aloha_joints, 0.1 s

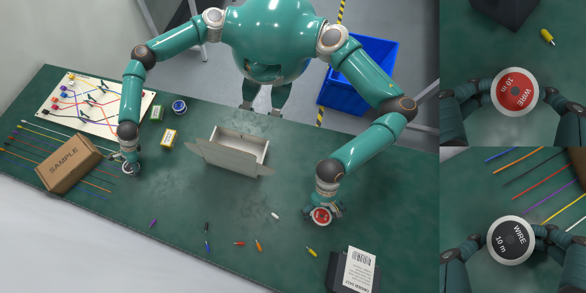R joints 113 67 -91 62 -102 61 -33, 741 -422 16, 42 -25 -87, -50 -87 1, 50, tips 0 -37 137, 12 31 131, -12 30 130. L joints 93 73 -60 89 -121 78 -20, 673 372 16, 43 26 -86, 49 -87 -1, 50, tips 0 37 137, 12 -31 131, -12 -30 130. Torso joints 347. Base. Camera 814 133 824, -33 -24 -91, -35 93 -12
[1.627, 1.274, -1.047, 1.551, -2.107, 1.367, -0.349, 0.40, 0.000, 0.037, 0.137, 0.012, -0.031, 0.131, -0.012, -0.030, 0.130, 1.968, 1.172, -1.584, 1.078, -1.774, 1.063, -0.579, 0.40, 0.000, -0.037, 0.137, 0.012, 0.031, 0.131, -0.012, 0.030, 0.130, 0.347, 0.000, 0.000, 0.000]

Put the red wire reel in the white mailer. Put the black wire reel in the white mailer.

[1.681, 1.297, -1.022, 1.570, -2.067, 1.434, -0.371, 0.28, 0.000, 0.027, 0.133, 0.012, -0.025, 0.129, -0.012, -0.024, 0.129, 2.026, 1.201, -1.568, 1.104, -1.765, 1.131, -0.596, 0.28, 0.000, -0.028, 0.135, 0.012, 0.026, 0.130, -0.012, 0.025, 0.129, 0.347, 0.000, 0.000, 0.000]
